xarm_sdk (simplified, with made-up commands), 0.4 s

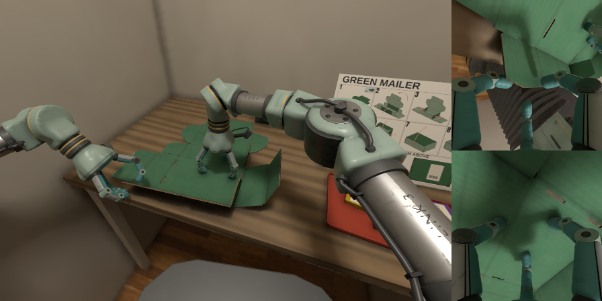R 556 100 817, -1 0 -100, -99 12 1, 80, tips 0 -48 147, 42 23 146, -42 24 147. L 397 308 851, -8 -65 -76, 82 -48 33, 48, tips 0 32 133, 28 -16 133, -27 -16 133. Base. Head 8 38. Camera 106 15 1251, 77 11 -62, 14 -99 0
right.set_servo_cartesian([555.5, 100.3, 817.4, 179.7, 0.2, -97.0])
right.set_gripper_position(478)
right.move_thumb(0.0, -48.1, 146.9)
right.move_index(41.6, 23.4, 146.4)
right.move_middle(-41.6, 23.9, 146.6)
left.set_servo_cartesian([396.8, 308.3, 851.4, 156.6, 34.5, 45.9])
left.set_gripper_position(287)
left.move_thumb(0.0, 32.2, 133.2)
left.move_index(28.0, -16.0, 133.0)
left.move_middle(-27.3, -15.7, 132.7)
base.move(0.0, 0.0, 0.0)
head.move(8.3, 38.5)

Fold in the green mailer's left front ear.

right.set_servo_cartesian([554.8, 100.2, 800.4, 179.8, 0.3, -96.7])
right.set_gripper_position(516)
right.move_thumb(0.0, -50.6, 146.9)
right.move_index(44.6, 27.4, 148.4)
right.move_middle(-43.2, 25.9, 147.8)
left.set_servo_cartesian([415.6, 311.5, 863.2, 156.7, 34.6, 45.9])
left.set_gripper_position(288)
left.move_thumb(0.0, 31.9, 133.4)
left.move_index(28.4, -16.3, 133.0)
left.move_middle(-27.0, -15.8, 132.7)
base.move(0.0, 0.1, 0.0)
head.move(8.4, 38.5)
